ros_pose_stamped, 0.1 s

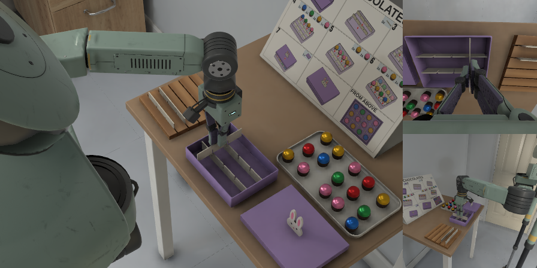R 598 181 66, 3 0 -100, -1 100 0, 1. Base. Camera 99 -472 1054, 36 53 -76, 82 -57 0
pose: {position: {x: 0.5977, y: 0.1806, z: 0.0659}, orientation: {x: -0.006, y: 1.000, z: -0.001, w: 0.016}}
gripper: {position: 0.0014}
base: {forward: 0.0000, left: 0.0000, turn_left: 0.000}

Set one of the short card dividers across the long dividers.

pose: {position: {x: 0.5995, y: 0.1804, z: 0.0578}, orientation: {x: -0.006, y: 1.000, z: -0.002, w: -0.001}}
gripper: {position: 0.0000}
base: {forward: -0.0002, left: 0.0001, turn_left: 0.000}
